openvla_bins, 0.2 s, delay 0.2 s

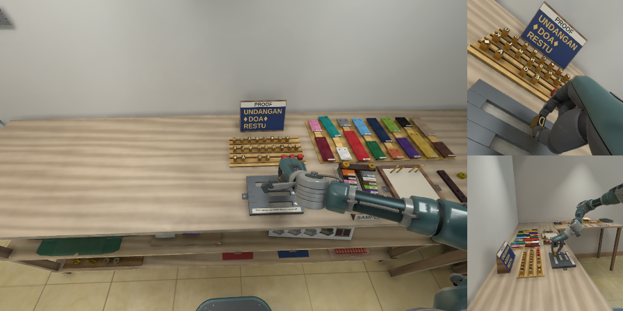R 166 79 698, -2 45 89, -1 -89 45, 6, tips 15 33 124, 16 61 125, 7 46 62, -10 43 56, -22 42 50. Base. Camera 651, 0 -62 -78

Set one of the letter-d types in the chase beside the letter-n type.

128 131 131 128 128 128 0 128 128 128 128 128 128 128 128 128 128 128 128 128 128 128 128 128 128
